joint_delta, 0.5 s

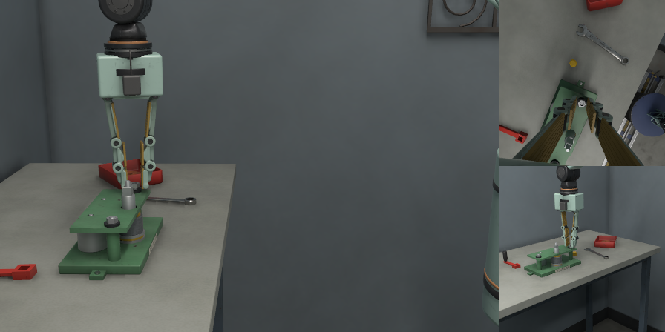R joints 57 45 93 0 42 73, 490 -706 113, 0 -1 -100, -78 63 0, 26. Torso joints 149. Base. Camera 1315 198 440, -78 -58 -25, -60 80 0

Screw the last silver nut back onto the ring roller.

R501499501503498040500 B500500500
